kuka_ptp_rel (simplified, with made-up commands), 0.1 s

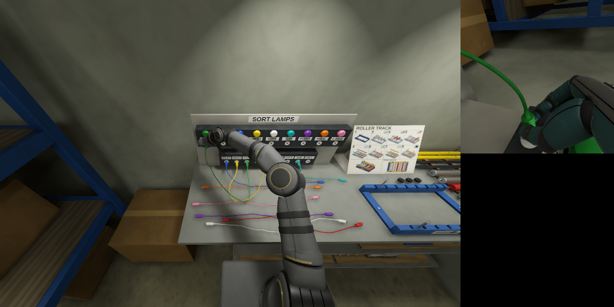R joints 6 59 56 59 -33 31 -70, 661 287 230, 64 -2 -77, 3 100 0, 2, tips 15 30 104, 14 50 105, 5 38 52. Torso joints 581. Base. Head 0 42. Camera 22 160 741, 75 0 -66, 0 -100 0

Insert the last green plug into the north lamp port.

GRIP(0.0)
